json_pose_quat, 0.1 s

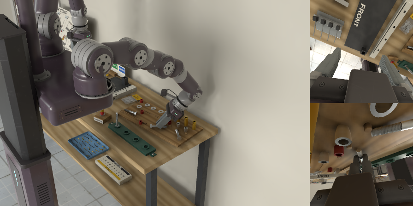R 435 -50 780, -52 37 -77, -58 -81 1, 9. L 319 422 982, 0 0 -100, 34 -94 0, 94. Base. Camera -435 -1180 1749, 51 69 -52, 80 -60 0
{"right": {"position": [0.435, -0.050, 0.780], "rotation": [0.101, -0.895, 0.287, 0.325], "gripper": 0.009}, "left": {"position": [0.319, 0.422, 0.982], "rotation": [0.002, 0.985, 0.170, -0.001], "gripper": 0.094}, "base": [0.000, 0.000, 0.000]}

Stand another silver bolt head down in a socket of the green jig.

{"right": {"gripper": 0.000}}
